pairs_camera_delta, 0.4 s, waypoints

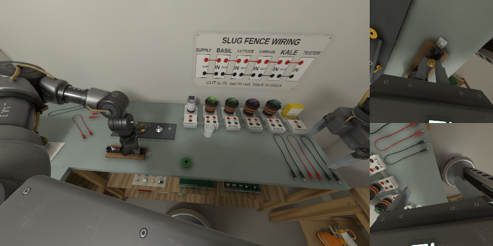R 436 76 390, 0 66 75, -18 74 -65, 110. L -246 136 636, 0 67 75, 29 71 -64, 20. Base. Camera 614, 0 -66 -75

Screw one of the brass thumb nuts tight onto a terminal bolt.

R: position x=+1 y=+0 z=+0 rotation rx=+0.1 ry=+0.2 rz=-0.1 | L: position x=+1 y=-1 z=+0 rotation rx=+0.5 ry=+37.5 rz=+41.8 grip=-20 | base forward=+0 left=+0 turn_left=+0.0
